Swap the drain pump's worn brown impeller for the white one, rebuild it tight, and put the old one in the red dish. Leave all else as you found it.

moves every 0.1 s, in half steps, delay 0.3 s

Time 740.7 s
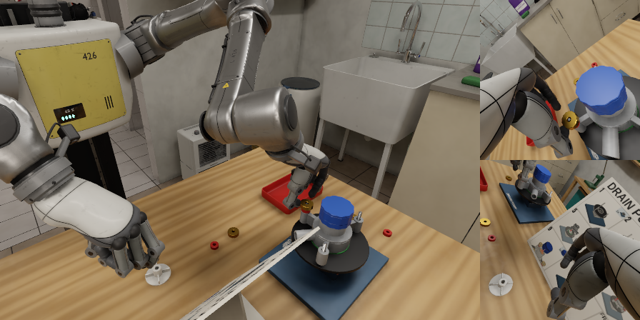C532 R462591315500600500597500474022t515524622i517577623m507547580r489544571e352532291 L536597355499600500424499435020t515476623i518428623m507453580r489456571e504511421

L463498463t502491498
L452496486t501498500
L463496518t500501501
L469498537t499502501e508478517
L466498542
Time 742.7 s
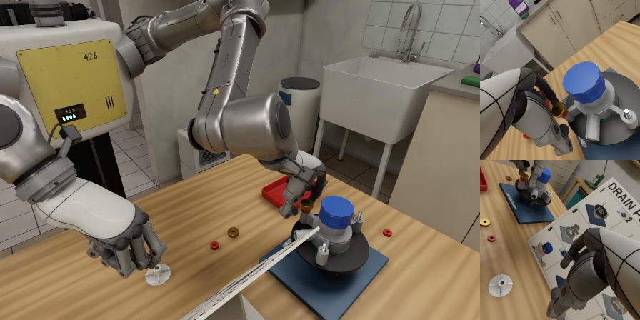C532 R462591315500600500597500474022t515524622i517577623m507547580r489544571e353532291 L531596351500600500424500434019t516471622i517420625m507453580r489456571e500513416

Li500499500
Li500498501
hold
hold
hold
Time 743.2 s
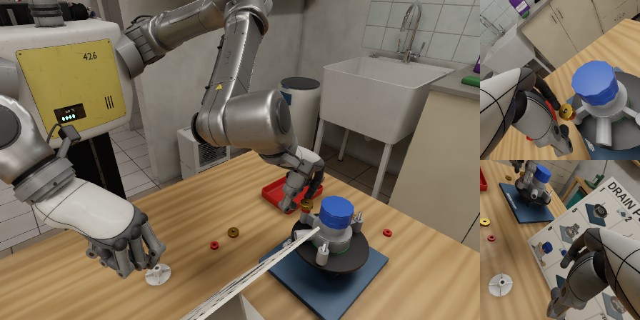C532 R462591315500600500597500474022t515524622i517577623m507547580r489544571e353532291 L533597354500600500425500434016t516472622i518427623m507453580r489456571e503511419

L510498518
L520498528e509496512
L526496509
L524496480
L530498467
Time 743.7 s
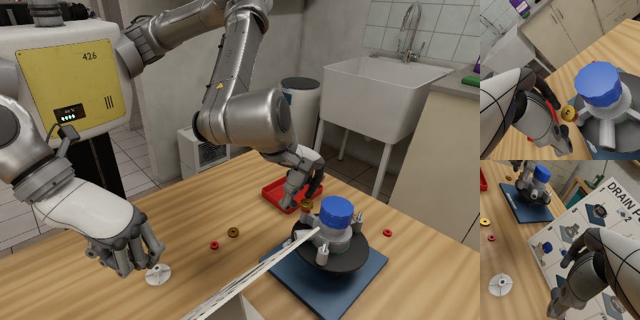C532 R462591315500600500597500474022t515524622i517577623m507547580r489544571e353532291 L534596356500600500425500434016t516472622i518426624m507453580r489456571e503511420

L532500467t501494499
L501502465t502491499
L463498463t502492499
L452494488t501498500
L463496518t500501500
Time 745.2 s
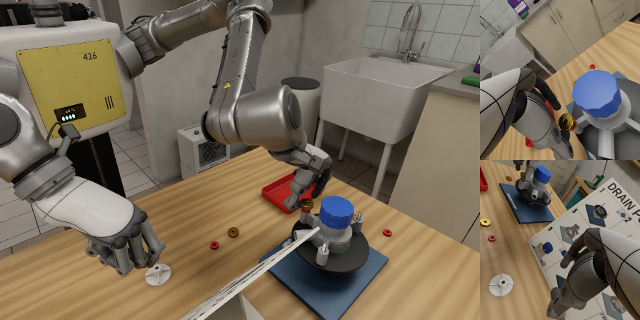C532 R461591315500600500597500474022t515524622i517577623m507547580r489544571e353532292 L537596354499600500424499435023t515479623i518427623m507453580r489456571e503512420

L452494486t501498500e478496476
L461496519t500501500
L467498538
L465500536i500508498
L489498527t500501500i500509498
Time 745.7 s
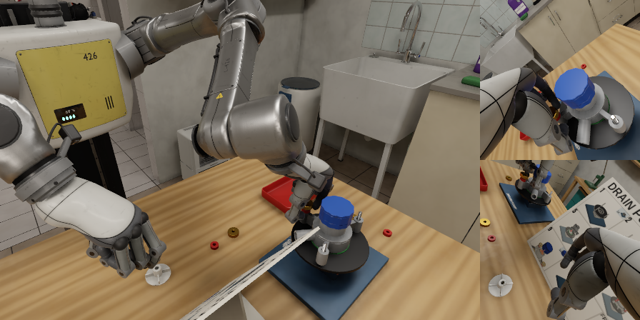C532 R462591315500600500597500474022t515524622i517577623m507547580r489544571e353532292 L534596347500600500425500434017t516470622i518422625m507453580r489456571e499515413

L518500519i500506498
L531500503i500501500
L528498488i500499500
L514496489i500498501
L503498497
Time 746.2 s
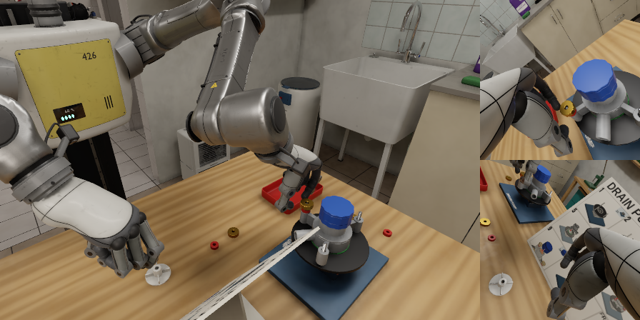C532 R461591315500600500597500474022t515524622i517577623m507547580r489544571e352532292 L532596353500600500425500434015t516472622i518428623m507453580r489456571e502511419

hold
Lt500497500i500503500
Lt501495500i500505500
hold
Lt501495500i501505500
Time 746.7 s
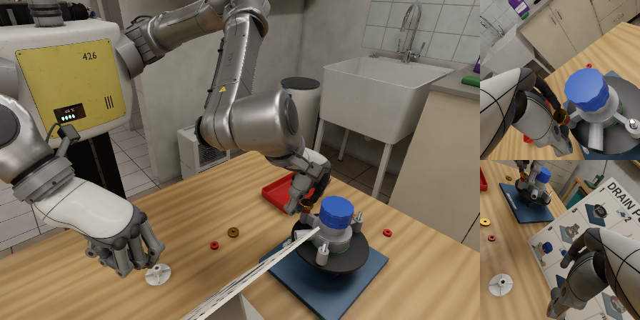C532 R462591315500600500597500474022t515524622i517577623m507547580r489544571e353532291 L535596351500600500425500434016t516472622i518427624m507453580r489456571e502513417

Lt500496499i501505498m500500499r500500499
Lt501491497i502510495m500500497r500500497
Lt501487495i502514493m500500496
Lt501487496i502513494r500500497
L498496502t501487496m500500497r500500497
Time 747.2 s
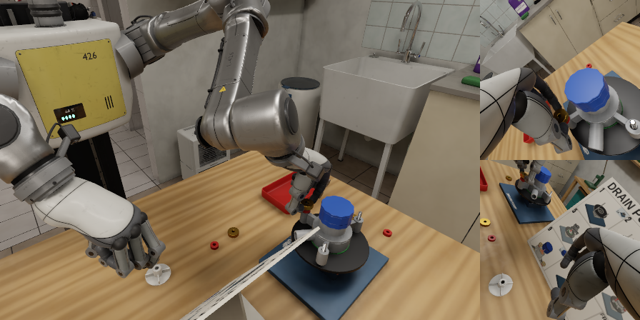C532 R462591315500600500597500474022t515524622i517577623m507547580r489544571e353532291 L535596351500600500425500434011t517469622i518430624m507453580r489456571e502513417

L498494502t501487496m500500497r500500497
L500492502t501487496m500500497r500500497
L500490502t501487497i502513495m500500497r500499497
Lt501487497m500500497r500499497
Lt501487496m500500497r500499497
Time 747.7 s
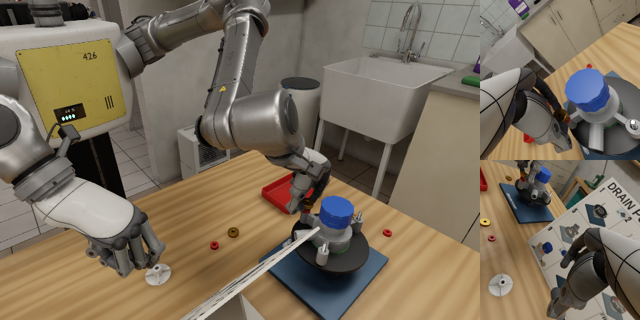C532 R462591315500600500597500474022t515524622i517577623m507547580r489544571e353532291 L535595351500600500425500434009t517468621i518431623m507453574r489456566e502513417

Lt501487496m500500497
L499498504t501487496m500499497r500499498
Lt501487496
Lt501487496m500499499r499499499
Lt501487496
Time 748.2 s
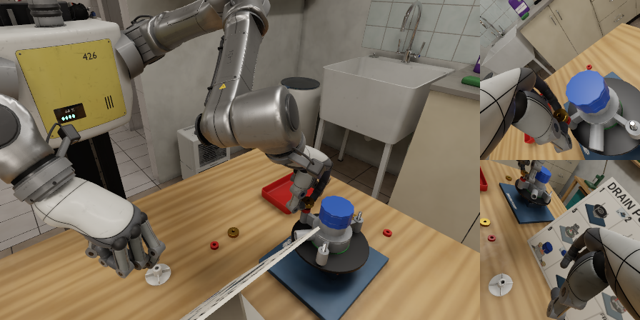C532 R462591315500600500597500474022t515524622i517577623m507547580r489544571e353532291 L535595351500600500425500434009t517467622i518431623m507453569r489455562e501512417

L500486502t501487496
L500468502t501487496r500499500
L490470508t501487496e492482500
L469496519t501487496
L452534525t501487496
L441568529t501487496
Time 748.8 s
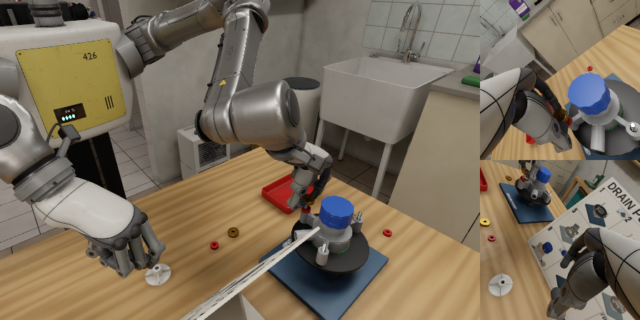C532 R462591315500600500597500474022t515524622i517577623m507547580r489544571e353532291 L535592351500600500425500434010t517467622i518431623m507452568r488454560e501511418

L435592532t501487496
L433598533t501487496
L445592528t501487496e499540478
L465576520t501487496
L484558512t501487496
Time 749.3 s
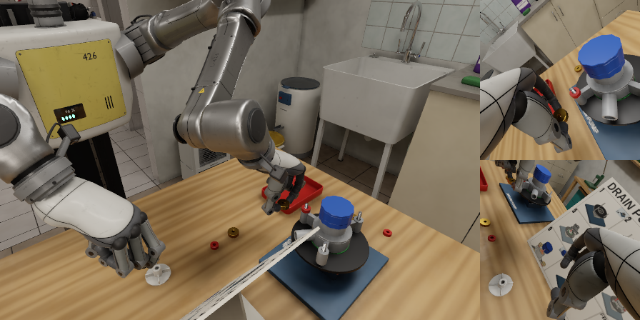C532 R462591315500600500597500474022t515524622i517577623m507547580r489544571e353532291 L523603356500600500425500434010t517467622i518431623m507452568r489453560e502511419

L495542505t501487496
L501526504t500494498i501507497
L500510502t500501500i500501500
Li500499500
L498500502500500500500
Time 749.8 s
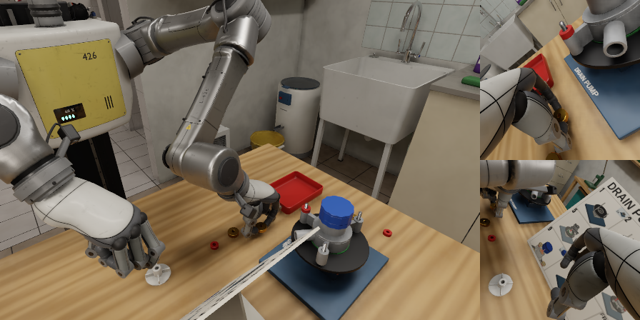C532 R462591315500600500597500474022t515524622i517577623m507547580r489544571e353532291 L514622360500600500425500434010t517467622i518431623m507452568r489453560e503520415

Lt500500499i500499500
Li500498500
Lt499504500i499494500m500500501
Lt499506501i499491501m500501506r500502505
Li498491501r500501505
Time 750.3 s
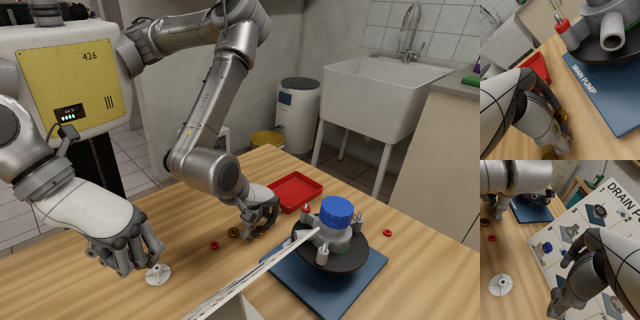C532 R462591315500600500597500474022t515524622i517577623m507547580r489544571e353532291 L514623360500600500425500434013t516470622i518430623m507452568r489453560e503521415

Li499493501m500500506r500501506
Lm499500506r500501505
Li499497501m499500506r501501505
Lt500497499i500501500r501502504
Lt501493499i501507499m500500499r500501500
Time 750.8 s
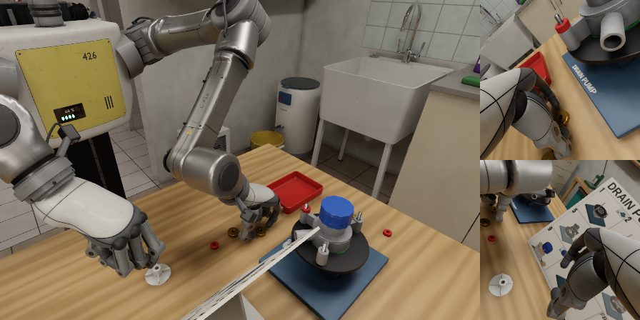C532 R462591315500600500597500474022t515524622i517577623m507547580r489544571e353532291 L514623360500600500425500434022t515475622i517422623m507453574r489454566e503521415

Lt501488497i502511497m501500497r500500497
L498486502t500492498i501509498
L498462502t499500500i500501500m500501500r500499500
L498442502t498508502i499494502m500500503r500501503
L501434504t498509502i499493502r500501504
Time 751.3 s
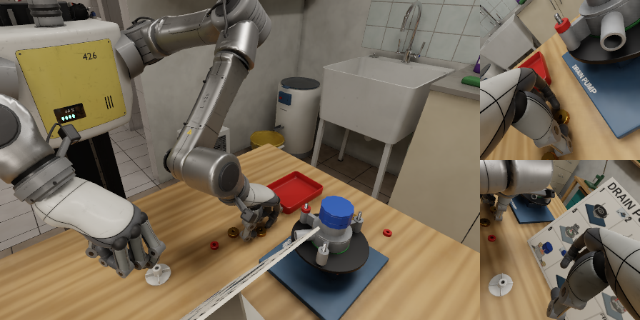C532 R462591315500600500597500474022t515524622i517577623m507547580r489544571e353532291 L514624360500600500425500434013t517469621i518427622m507453578r489456569e503521415

L504432501t500497500i500502500r500501502
L508432498t501489498i501510498m500500498r500499498
L523434491t500497500i500502500m500500501r500499500e491470506
L545430482t500500501i500500501r500500501
L566430472t499505501i499497502
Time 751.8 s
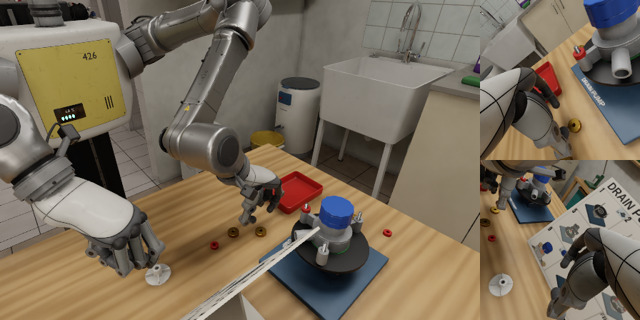C532 R462591315500600500597500474022t515524622i517577623m507547580r489544571e353532291 L515610360500600500425500434020t516474622i517424623m507453580r489457571e502512418

L581430466
L573454470
L551490481
L527512490
hold
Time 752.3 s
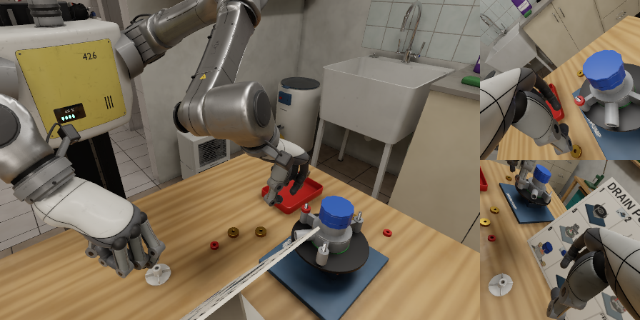C532 R462591315500600500597500474022t515524622i517577623m507547580r489544571e353532291 L528592354499600500425500434014t516470622i517427624m507453580r489457571e501507420

hold
hold
hold
hold
L498514502t500499500i500501500
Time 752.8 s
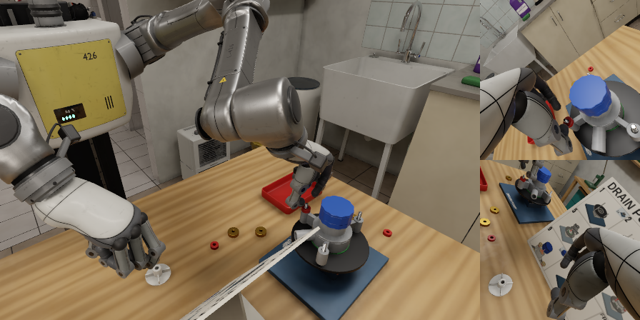C532 R462591315500600500597500474022t515524622i517577623m507547580r489544571e353532292 L535592351500600500425500434015t516471622i517427624m507453580r489457571e501511418

L496528501t500497500i501504499m500500499r500500499
L498534502t500499500i500501500m499500500r499500500
L498528502r499500500e497518488
L499516504r500500501
Lr501500500
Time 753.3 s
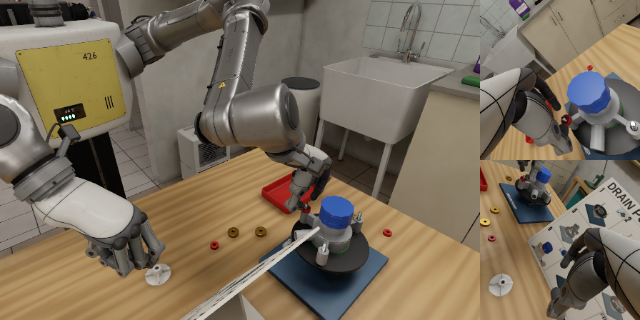C532 R462591315500600500597500474022t515524622i517577623m507547580r489544571e353532291 L535595351500600500425500434014t516470622i518429624m507453580r489457571e501513417

hold
Lt500498500i500502500
Lt501495500i501506500
hold
Lt501495500i501506499
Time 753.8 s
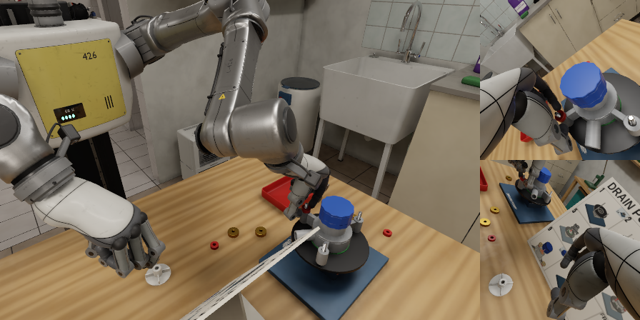C532 R462591315500600500597500474022t515524622i517577623m507547580r489544571e353532291 L535599351500600500425500434013t516470622i518429624m506453580r490457571e501514416

Lt501495500
Lt500499500i500502499
Lt500497499i500505498m501500499r500500499
Lt500494498i501508497m501500496r500500497
Lt500493497i501509496r500500497
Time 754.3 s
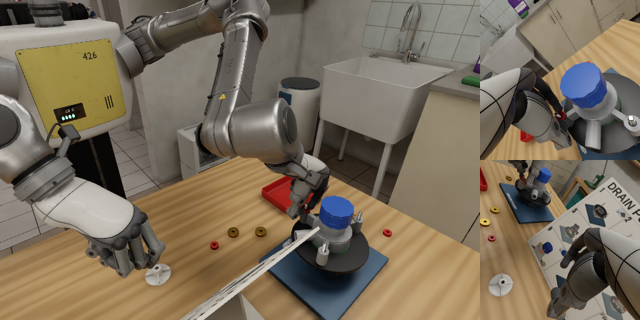C532 R462591315500600500597500474022t515524622i517577623m507547580r489544571e353532291 L535599351500600500425500434005t517464623i519433624m506453580r490457571e501514416

Lt500492497m500500496r500500497
Lt500492498m500500497r500500497
Lt500493498m500500497r500500497
Lt500493498m500500497r500500497
L498496502t500496499i501505499m500500497r500499497
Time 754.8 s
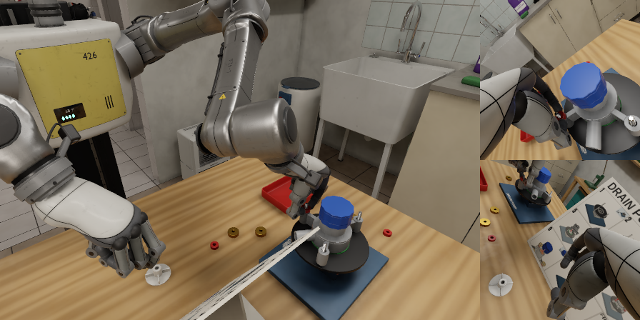C532 R462591315500600500597500474022t515524622i517577623m507547580r489544571e353532291 L535599351500600500425500434004t517464622i518435623m507453575r490457568e501514416

L498486502t500497499i501504499m500500497
L498474502t500497499m500499499r499499499
L498466502t500497499
L498462502500502500500t500497499m500500501
L499450504500504500500
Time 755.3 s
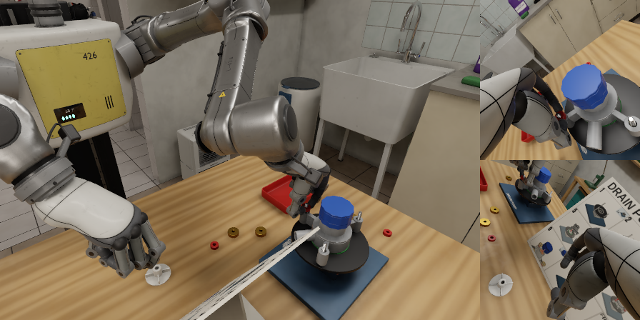C532 R462591315500600500597500474022t515524622i517577623m507547580r489544571e353532291 L535597351500600500425500434004t517464622i519434624m507453571r490456563e501514416

L494444509500508500500
L474470524500514500500
L453508539500520500500e509472533
L440546552500524500500t500496499i501505498e515484534
L432566555500526502500t500495499i501506498e518496529
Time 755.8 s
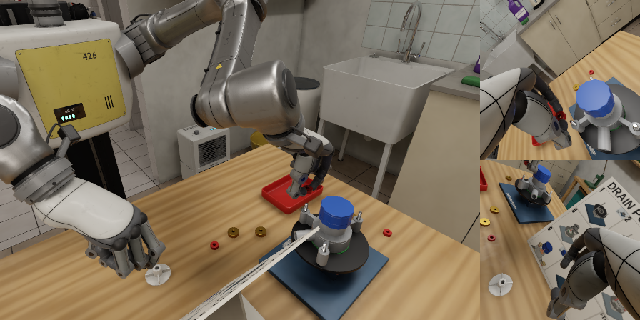C532 R462591315500600500597500474022t515524622i517577623m507547580r489544571e353532291 L533586352500600500422500438005t517464622i519434624m507453571r489455563e501507419

L427578559500526502500t500494498i501507497m500499498r500499499
L429580558500526502500t500493498i501507497r500499498
L432582555500526502500t500492498i501508497m500499498
L441584548500524502500t500492498i501508496m500500498r500499498
L464578530500518502500t500492498e512542487
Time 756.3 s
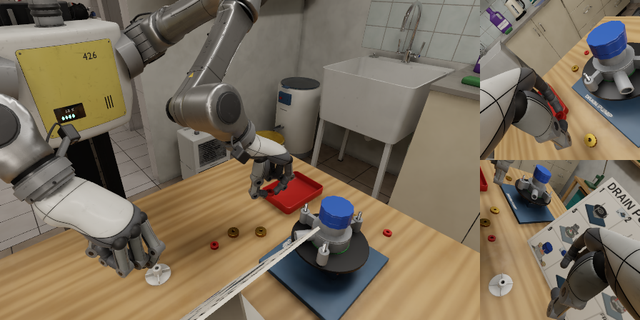C532 R462591315500600500597500474022t515524622i517577623m507547580r489544571e353532291 L516601365501600500410501457005t517464622i519435624m507452570r489455563e505503428

L484566514500510502500t500493497m500500499
L497548505t500493498i501507497
L499534504t500494499i501506498
L500516502t500498500i500502499
Lt500501500i500499500
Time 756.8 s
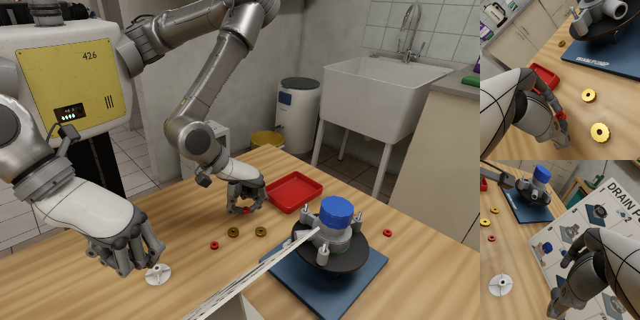C532 R462591315500600500597500474022t515524622i517577623m507547580r489544571e353532291 L506620372500600501404500472004t517464622i519435624m507452568r489453560e508511427

hold
Li500499500
Lt500501500i500498501
Lt500503500i500496501
Lt499507500i499491501m500501504r500501503
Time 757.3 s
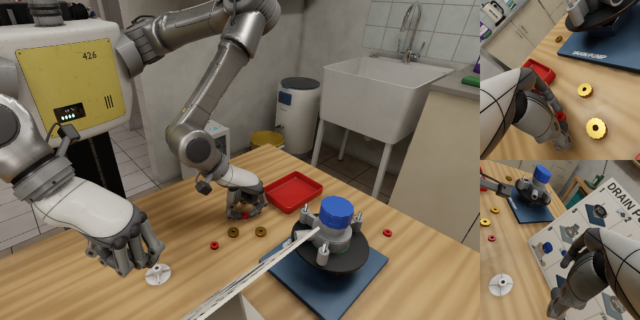C532 R462591315500600500597500474022t515524622i517577623m507547580r489544571e353532291 L506623372500600500404500472007t517466622i519435623m507452568r489453560e509515426

Lt499508500i498489501m500501506r500501506
Lt499508500i498489501m500500506
L501500504i498491501m499500507r500501506
Lm499500506r501501505
Lt500499500i500499501m500501505r501502505
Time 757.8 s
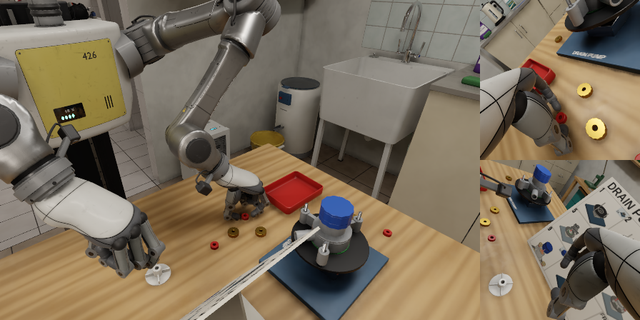C532 R462591315500600500597500474022t515524622i517577623m507547580r489544571e353532291 L506623372500600500404500472016t516472622i518428623m507453573r489455565e509515426

Lt500495500i500504500m500500501r500501501
Lt501492499i501508499m500500497r500500497
Lt500492498i501508498
Lt500493498i501507498m500500497r500500497
Lt499504501i499496502m500500502r500501503
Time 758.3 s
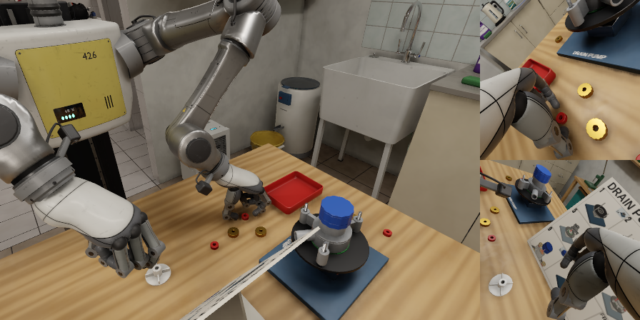C532 R462591315500600500597500474022t515524622i517577623m507547580r489544571e353532291 L506623372500600500404500472018t516473622i517425623m507453579r489456570e509515426

Lm500501504
hold
Li499496502m500500502
L500496502i499496501m500499501
L500478502500504500500
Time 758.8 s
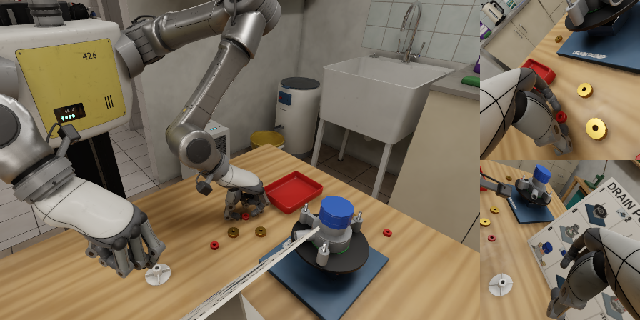C532 R462591315500600500597500474022t515524622i517577623m507547580r489544571e353532291 L506623372500600500404500472014t516472622i518429623m507454579r489457570e509515426

L500456502500508500500
L499440504498512500500i500501500
L499434504498516500500t500502500i500499500e496452529
L498434502500518500500t499506500i499496500
L500432502502520500500t498509500i499492500
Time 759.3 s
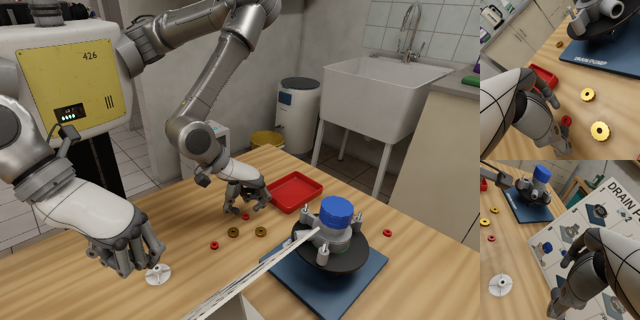C532 R462591315500600500597500474022t515524622i517577623m507547580r489544571e353532291 L506618372500600500403500475018t516473622i517424624m507453580r489457571e509512428

L502432500500520500500t498510504i499490504
L505434497500522500500t498511507i500489507
L512438491500524500500t497511510i500489510e497466535
L523442483500528500500t498510507i500491507e499472535
L540446467500538500500t498508504i500491504e506486538
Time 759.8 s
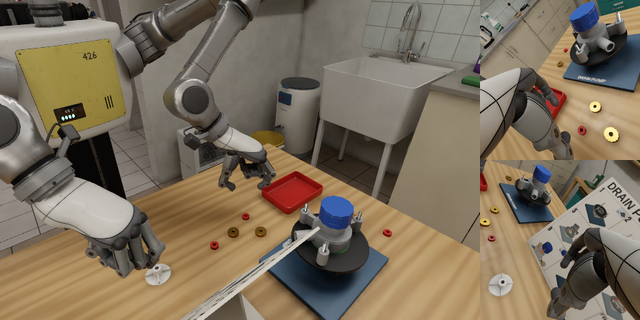C532 R462591315500600500597500474022t515524622i517577623m507547580r489544571e353532291 L507600372500600500400500493033t514483625i516415627m507453580r489457571e508499437

L557452453500548500500t498509501i500491501e514500538
L573458439498554500500e519512531
L580462434498558500500t499505500e519520522
L574468437498560500500e520524518
L566472445498564500500e519526514
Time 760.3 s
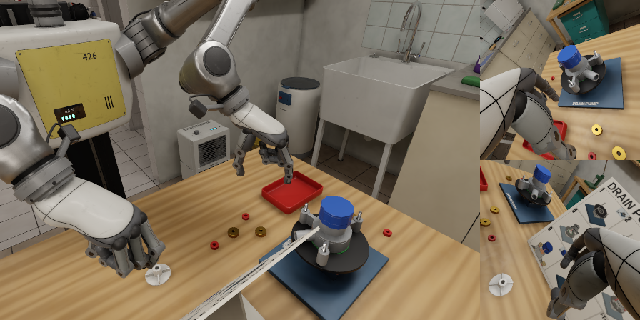C532 R462591315500600500597500474022t515524622i517577623m507547580r489544571e353532291 L516586363500600501404500527057t511498634i516398635m507453580r489457571e509493447

L560474448496566499500e516524509
L557476453496566501500
L548480459496564501500
L540488465496558499500
L531508473496542499500
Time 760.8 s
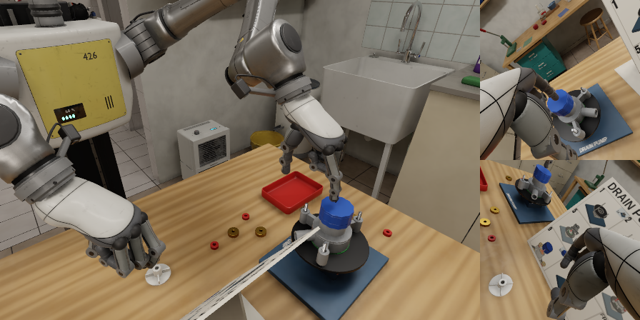C532 R462591315500600500597500474022t515524622i517577623m507547580r489544571e353532291 L535579348500600502433499574061t510502634i516397635m507453580r489457571e512497451

L522522481498524500500
L510518492
L502506500
hold
hold
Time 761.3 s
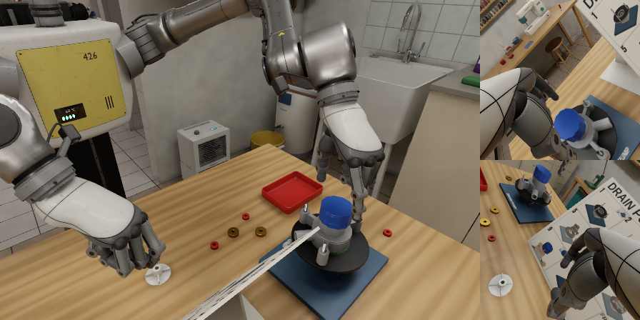C532 R462591315500600500597500474022t515524622i517577623m507547580r489544571e353532291 L544580339500600501466499594061t510502634i516397635m507453580r489457571e516506448

L498498502
hold
hold
Lt500501500i501498500m500500504
Lt499504500i504495500m499495523
Lt499506500i507493500m499471546
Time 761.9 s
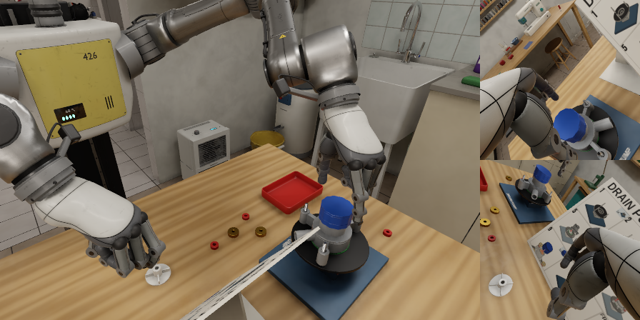C532 R462591315500600500597500474022t515524622i517577623m507547580r489544571e353532291 L544580339500600500466500594061t510502634i516397635m507453580r489457571e516507448

Lt499507499i507494499m500444547
Li506497500m501443529
Li503499500m502462508
Lt500501500m501484500
hold
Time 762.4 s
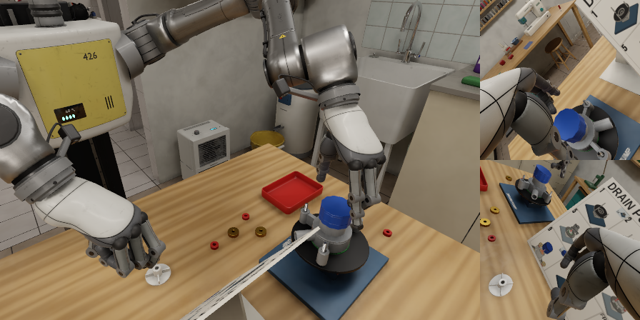C532 R462591315500600500597500474022t515524622i517577623m507547580r489544571e353532291 L544580339500600500466500594091t509509633i523390635m506413633r489457571e516507448

L498500502t501495501i500501500m500502500
L498506502t501491501i500505500m500507500
L500512502t502489500i500507500m500510500
L500516502t502489500i500507499m500511500
L501516504t502490500m500511500
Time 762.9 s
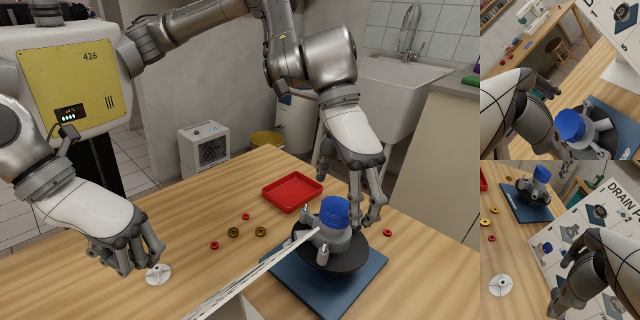C532 R462591315500600500597500474022t515524622i517577623m507547580r489544571e353532291 L544580339500600500466500594101t509507634i525391636m507389635r489457571e516507448

L501516504t501495500i500505499m500510500
L501516504t501495500i500504500m500505500e500510490
L500516502i500505500m500503500
L500514502i500505500
L500510502i500504500
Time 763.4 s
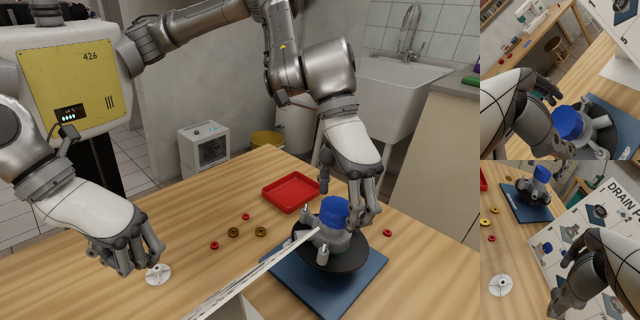C532 R462591315500600500597500474022t515524622i517577623m507547580r489544571e353532291 L544585339500600500466500594073t511493634i525401635m507406635r489457571e517509447

Lt500497500i500501500m500502500
Lt500490500i500503500m500505500r500499498
Lt500499500i500501500m500501500r500500501
Lt500498500i500505500m500503500r500500501
Lt500501500i500505500m500505500
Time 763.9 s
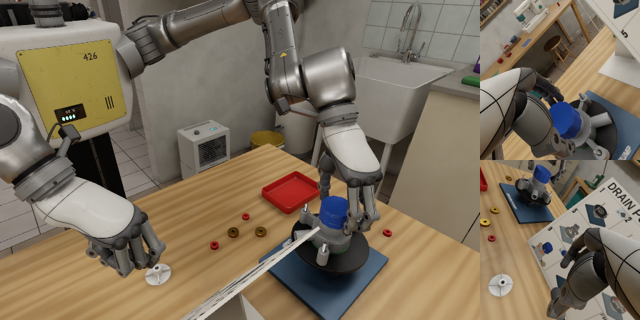C532 R462591315500600500597500474022t515524622i517577623m507547580r489544571e353532292 L545588339500600500466500594065t512489634i525407635m507409635r489457571e517510446

Lt500501500m500505500
Lt500501500i500505500m500505500
Li501505500m500505500
Li501505500m500505500
Li500505500m500499500
